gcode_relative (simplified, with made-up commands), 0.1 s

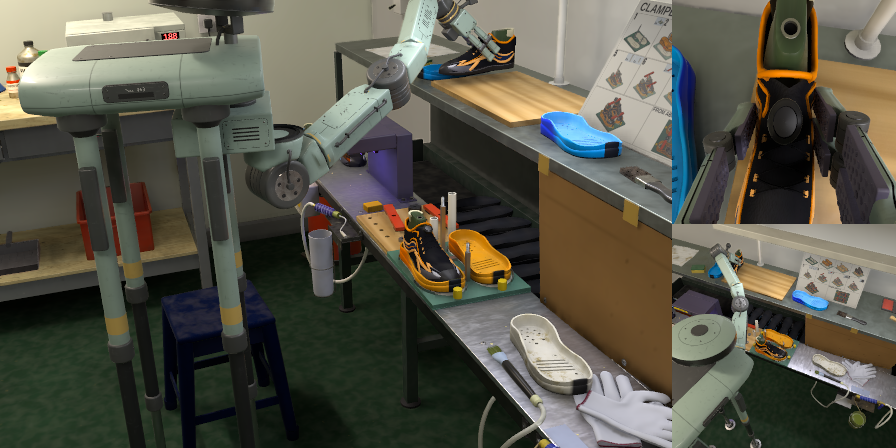R 826 498 430, 69 18 -70, 30 -95 6, 44. Base. Camera 209 -1671 859, 8 92 -38, 99 -10 -5

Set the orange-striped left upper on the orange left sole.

G91 G1 X-16.2 Y-8.6 Z3.4 A-0.1 B-0.1 C1.7 S34.7
